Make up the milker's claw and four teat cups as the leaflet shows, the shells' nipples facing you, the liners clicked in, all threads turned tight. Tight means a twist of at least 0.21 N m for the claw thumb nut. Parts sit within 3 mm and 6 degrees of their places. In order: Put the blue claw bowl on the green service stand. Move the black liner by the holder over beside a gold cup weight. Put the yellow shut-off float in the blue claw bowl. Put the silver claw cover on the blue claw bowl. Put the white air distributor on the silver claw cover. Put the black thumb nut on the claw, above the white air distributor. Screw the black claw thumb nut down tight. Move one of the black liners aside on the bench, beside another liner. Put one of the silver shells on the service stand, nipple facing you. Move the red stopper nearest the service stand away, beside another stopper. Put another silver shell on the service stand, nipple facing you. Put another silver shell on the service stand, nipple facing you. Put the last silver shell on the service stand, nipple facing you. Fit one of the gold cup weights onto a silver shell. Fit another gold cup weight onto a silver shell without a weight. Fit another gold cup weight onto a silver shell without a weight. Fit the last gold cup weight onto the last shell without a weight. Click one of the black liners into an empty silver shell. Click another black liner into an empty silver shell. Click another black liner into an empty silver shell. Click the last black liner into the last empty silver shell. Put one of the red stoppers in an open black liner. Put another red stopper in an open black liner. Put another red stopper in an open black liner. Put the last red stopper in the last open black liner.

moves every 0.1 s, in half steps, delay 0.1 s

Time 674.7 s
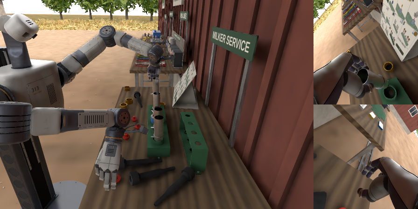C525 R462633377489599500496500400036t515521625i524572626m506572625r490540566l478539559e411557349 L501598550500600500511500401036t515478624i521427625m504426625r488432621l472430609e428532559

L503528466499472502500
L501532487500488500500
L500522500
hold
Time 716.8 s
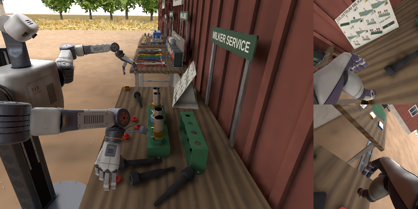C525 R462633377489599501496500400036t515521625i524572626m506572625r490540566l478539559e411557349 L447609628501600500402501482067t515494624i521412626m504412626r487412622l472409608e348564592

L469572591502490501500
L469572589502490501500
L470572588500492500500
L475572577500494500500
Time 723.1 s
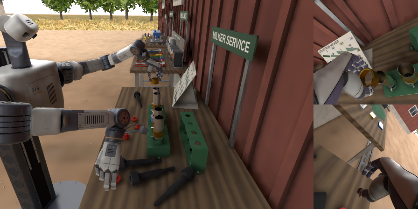C525 R462633377489599500496500400036t515521625i524572626m506572625r490540566l478539559e411557349 L499595545500600500404500472047t514484624i521422625m504421626r487429622l472427609e413579586

L505528489
L499520502
hold
hold
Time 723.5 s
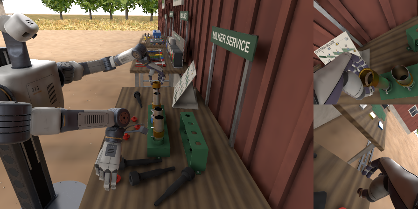C525 R462633377489599500496500400036t515521625i524572626m506572625r490540566l478539559e411557349 L501599543500600500404500472047t514484624i521422625m504421626r487429622l472427609e416581584

hold
L499508497503500499500
L498516495504500497500
L498526495
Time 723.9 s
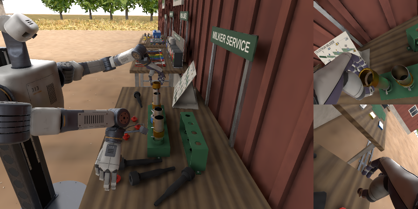C525 R462633377489599501496500400036t515521625i524572626m506572625r490540566l478539559e411557349 L501600543500600501404501472047t514484624i521422625m504421626r487429622l472427609e416581585

L499532497
L500550500
L500568500
L500576500
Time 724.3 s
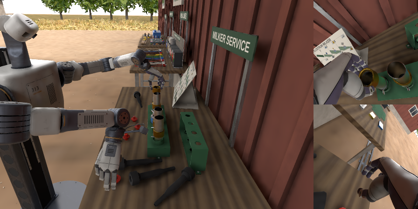C525 R462633377489599501496500400036t515521625i524572626m506572625r490540566l478539559e411557349 L501609542501600502404502472047t514484624i521422625m504421626r487429622l472427609e414582586

L500570500
L498556499
L498538499
L500526500
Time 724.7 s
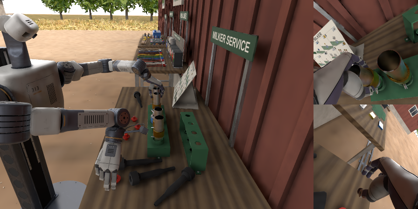C525 R462633377489599501496500400036t515521625i524572626m506572625r490540566l478539559e411557349 L501622542501600502404502472047t514484624i521422625m504421626r487429622l472427609e412584587

L500522500
L500512500
hold
hold
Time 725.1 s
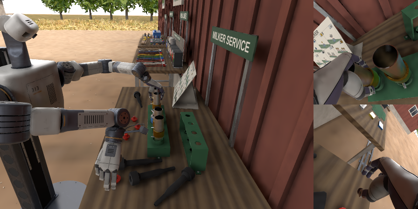C525 R462633377489599501496500400036t515521625i524572626m506572625r490540566l478539559e411557349 L501626542501600502404502472047t514484624i521422625m504421626r487429622l472427609e411585587

Lt501479496i499513498m501509498
Lt500493499i500504499m500503499
L500500500t500501500i500499500m500499500r500499500l500499500
Lt500503500i500497500m500497500r500496500l500496500
Lt500505500i500495500m500495500r500494500l500494500
Lt501510500i500490500m500491500r500485500l501487500
Lt501507500i500494500m500495500l501490500
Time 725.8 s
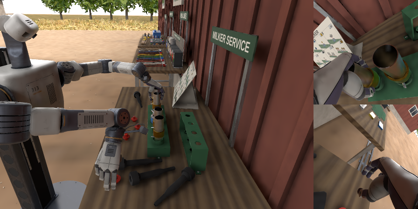C525 R462633377489599501496500400036t515521625i524572626m506572625r490540566l478539559e411557349 L500626542501600502404502472054t514487624i521419625m504418626r487425622l472424609e411585587

Lt501503500i500498500
Ll500497500
Lt500499500
hold
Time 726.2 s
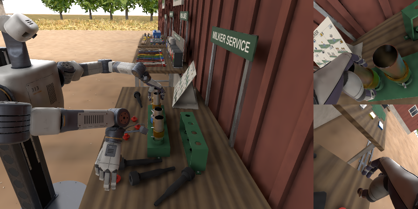C525 R462633377489599501496500400036t515521625i524572626m506572625r490540566l478539559e411557349 L500626542501600502404502472066t515494624i521413625m503413626r487413622l473413610e411585587

hold
R504500506500496496500t500489500i500511500m500511501 L500488500m501501499
R510498516502490490500t500485500i500515500m500515501 L500472500
R520498529506482478500 L500444500
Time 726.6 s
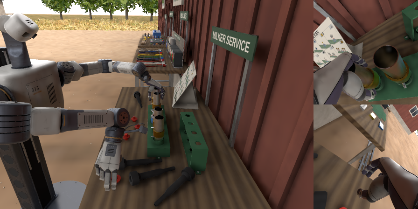C525 R462633378491600500498500400046t515516625i524578626m506578626r490540566l478539559e411557349 L501624542501600502404502472065t515493624i521413625m504414625r487413622l472412609e411585587

R526498539505474469500 L500424500
R534498546506468463500 L500408500
R536498550508466460500 L497404496500502500500e519482491
R537498553510464460500 L484402488500510500500
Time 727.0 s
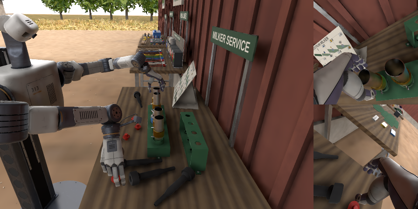C525 R469632386512599505517503401065t515506625i524587626m506587626r490540566l478539559e410556349 L500608542501600502404502472065t515493624i521413625m504414625r487413622l472412609e413583586

R534502549509466462500 L467400476500518500500
R528516539506472468500 L454402465499524502500
R521534530506478474500 L448406460499528502500
R512538517 L450414461499530502500
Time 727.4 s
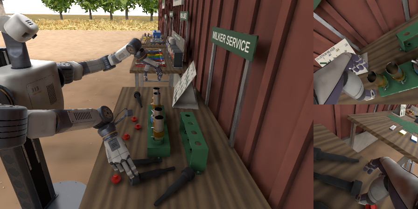C525 R476634396533593515538501408066t515506625i524587626m506587626r490540566l478539559e410558347 L493588537501600501401501485065t515493624i521413625m504414625r487413622l472412609e416579585

R504530506 L456424466499526502500
R499516502 L467444476497518501500
L479466484497512501500
L490484493499506502500
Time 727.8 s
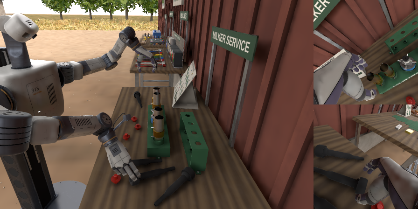C525 R477639397536592517541500409066t515506625i524587626m506587626r490540566l478539559e411563347 L485575531501600500400501501065t515493624i521413625m504414625r487413622l472412609e419576583

hold
hold
hold
R502510501
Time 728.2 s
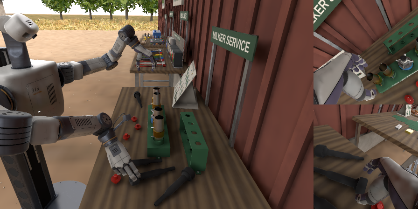C525 R477639397536592517541500409066t515506625i524587626m506587626r490540566l478539559e411563347 L485573530500600500400500502065t515493624i521413625m504414625r487413622l472412609e419576583

R503524499
R502538501500498500500
R502544501
R500538500
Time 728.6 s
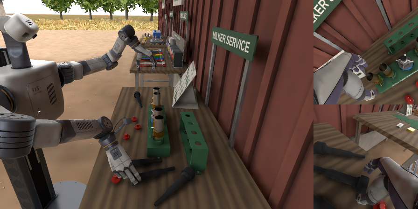C525 R477644397536592517542500409066t515506625i524587626m506587626r490540566l478539559e412565348 L485573530500600500400500502065t515493624i521413625m504414625r487413622l472412609e419576583

R500528500
R500514500
hold
hold
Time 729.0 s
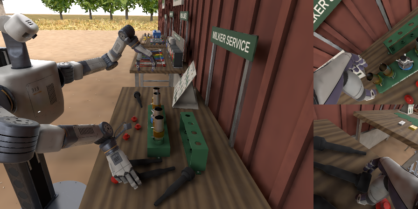C525 R478649397536592517542500409066t515506625i524587626m506587626r490540566l478539559e413569348 L485573530500600500400500502065t515493624i521413625m504414625r487413622l472412609e419576583

Rt500504500i500497500m500495500
hold
Ri500497500m500495500
Rt500503500i500496500m500494500
Rt500503500i500496500m500494500
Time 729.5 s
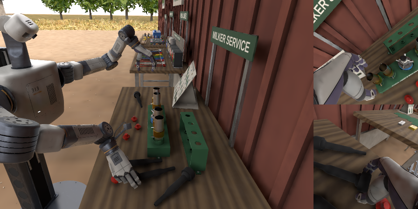C525 R477649397536592517542500409059t515510625i524584626m506583626r490540566l478539559e413569348 L485573530500600500400500502065t515493624i521413625m504414625r487413622l472412609e419576583

Rt500503500i500496500m500499500
Rt500504500i500495500
Ri500495500
Rt500504500i500494500
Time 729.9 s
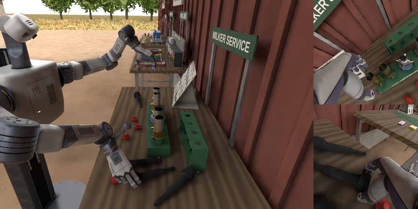C525 R477649397536592517542500409052t515513625i524580626m506580626r490540566l478539559e413569348 L485573530500600500400500502065t515493624i521413625m504414625r487413622l472412609e419576583

Rt500506499i499497499m500495499r500500499
Rt501520496i499491498m500489497r500500497l500500498
Rt503532492i498485497m500484495l501500497
Rt503533491i499483496m500484495r500500497
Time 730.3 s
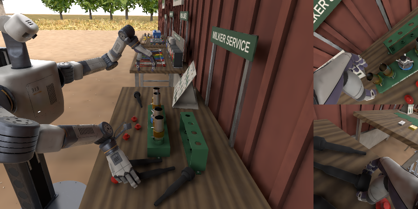C525 R477649397536592517542500409047t515515624i524577625m506578625r490540565l478539559e413569348 L485573530500600500400500502065t515493624i521413625m504414625r487413622l472412609e419576583

Rt503533491i498481496m500482495r500500497l501501498
Rt503532491i498481496m500482495r500500497l501500498
Rr500500497l500500498
Rr500500497l500500498
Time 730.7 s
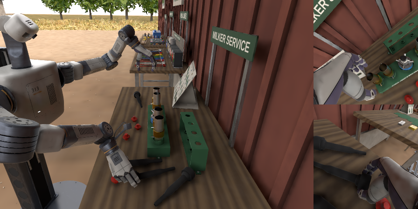C525 R477649397536592517542500409038t515520624i523573625m506574624r490540561l479540556e413569348 L485573530500600500400500502065t515493624i521413625m504414625r487413622l472412609e419576583

hold
R500492500m499487496r500501497l500501498
R500480500
R500456500
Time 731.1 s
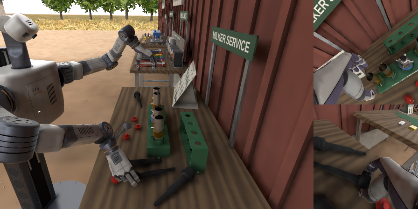C525 R478648397536592517542500409032t515524624i523571625m506571624r490541558l479540553e413569348 L485573530500600500400500502065t515493624i521413625m504414625r487413622l472412609e419576583

R501428503r499501499l500501498e490454498
R504406511e490442502
R509394524e495440511
R511388534t502526491r500501499e498442519
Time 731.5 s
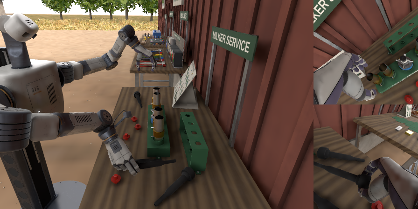C525 R478633399536592517542500409032t516524623i523571625m506571624r490542557l478542551e411561348 L485573530500600500400500502065t515493624i521413625m504414625r487413622l472412609e419575583

R513386539
R513390539
R513388539
R514390542496498498500
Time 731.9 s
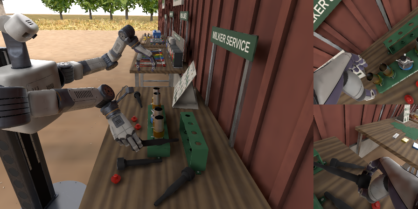C525 R480611406536592517542500409031t515524623i523571625m506571624r490542556l478542551e410549352 L485573530500600500400500502065t515493624i521413625m504414625r487413622l472412609e419576583

R515392544492492498500
R518398550482480496500
R519408555472468494500
R518428557465460490500
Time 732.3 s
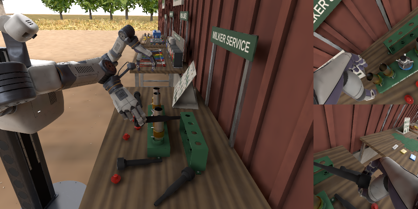C525 R484589416536592512550492414031t515524623i523571625m506571624r490542556l478542551e411538360 L485573530500600500400500502065t515493624i521413625m504414625r487413622l472412609e419575583

R517444554463456489500t501525492i499486497r500501500
R515458549460456490500e495464535
R513468543460456490500
R512472545460454490500
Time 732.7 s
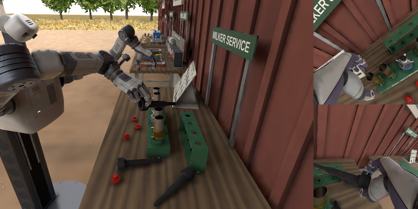C525 R487578426540591499572467438031t514524623i523571625m506571624r490543556l478542551e411530368 L485573530500600500400500502065t515493624i521413625m504414625r487413622l472412609e419576583

R511476543462456491500
R511476543462456491500
R511478543460454490500
R511476543461454489500
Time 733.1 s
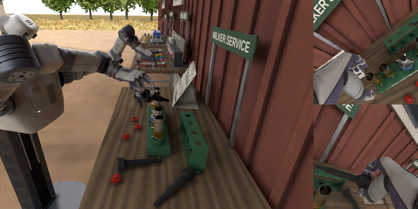C525 R490573434548587488583451475031t514524623i523571625m506571624r490543556l478542551e409526373 L485573530500600500400500502065t515493624i521413625m504414625r487413622l472412609e419576583

R510478540461456489500
R510478540462456491500
R510478540462456491500
R510476540462456491500
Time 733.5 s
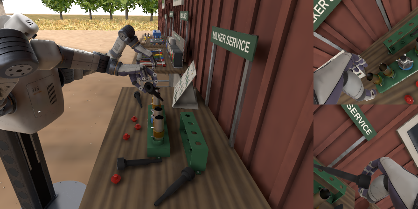C525 R492568442559579481581444516031t514524623i523571625m506571624r490543556l478542551e408523374 L485573530500600500400500502065t515493624i521413625m504414625r487413622l472412609e419576583

R510476540460454490500
R511476538460454490500
R511478538462456491500e488482508
R511478538462456491500e487480514
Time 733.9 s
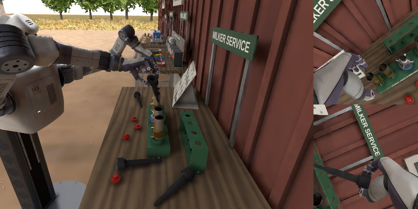C525 R495563450569569481566449555031t514524623i523571625m506571624r490543556l478542551e406521375 L485573530500600500400500502065t515493624i521413625m504414625r487413622l472412609e419576583

R511476538462456491500e486478516
R511478538460454490500e485476522
R511478538460454490500
R511478538462454491500
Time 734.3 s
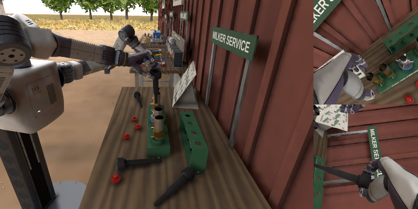C525 R498558458579560486541466584031t514524623i523571625m506571624r490543556l478542551e403516379 L485573530500600500400500502065t515493624i521413625m504414625r487413622l472412609e419575583

R510478540461456493500
R513482539462456491500
R511488538463456489500e467468608
R509506528470466493500e495494564
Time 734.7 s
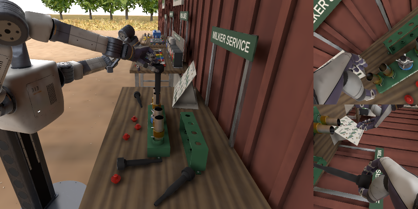C525 R500554467585552496511489599031t514524623i523571625m506571624r490543556l478542551e396506396 L485573530500600500400500502065t515493624i521413625m504414625r487413622l472412609e419575583

R505524513483480499500e513510515
R503526504496492500500e518512489
R500514500500498500500e510508487
Re503502495
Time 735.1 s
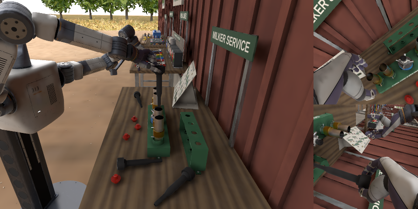C525 R501558470587550502497500600031t514524623i523571625m506571624r490543556l478542551e396506403 L485573530500600500400500502065t515493624i521413625m504414625r487413622l472412609e419575583

hold
hold
R501510498499500502500t503525492i499486496
R501524498
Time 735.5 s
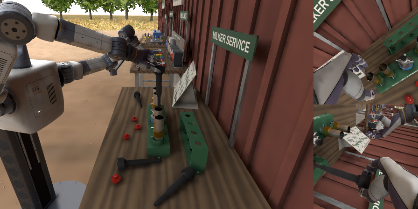C525 R501558470587550502498500600031t514524623i523571625m506571624r490543556l478542551e397507402 L485573530500600500400500502065t515493624i521413625m504414625r487413622l472412609e419575583

R498542499499500502500
R500554500
R500568500
R500578500
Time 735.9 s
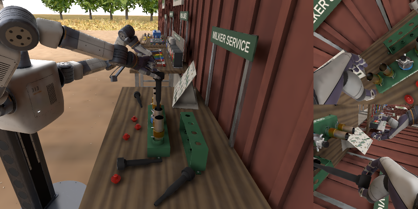C525 R501567470586551502498501600031t515524623i524571625m506571624r490543556l478542551e401510398 L485573530500600500400500502065t515493624i521413625m504414625r487413622l472412609e419575583

R501582498
R500582500
R500580500
R500576500
